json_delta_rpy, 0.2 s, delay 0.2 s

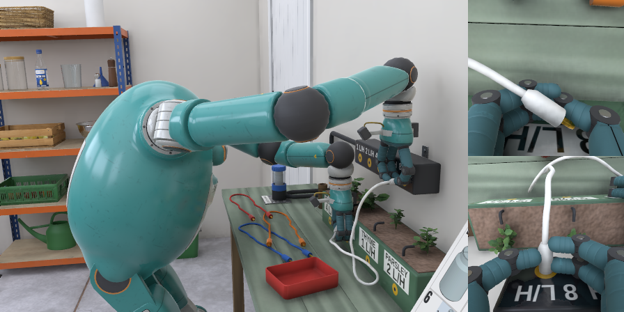R 527 -321 230, 1 0 -100, -1 100 0, 6, tips 0 -13 129, 12 10 132, -12 11 130. L 474 -132 25, 1 -3 -100, 2 100 -3, 0, tips 0 -6 123, 12 5 127, -12 5 127. Base. Camera 86 -1211 497, 10 97 -20, 99 -11 -3

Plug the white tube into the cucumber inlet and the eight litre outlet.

{"right": {"position": {"x": -3.4, "y": -1.2, "z": 0.0}, "grip": 0.00}, "left": {"position": {"x": -6.3, "y": 0.4, "z": -1.1}}}
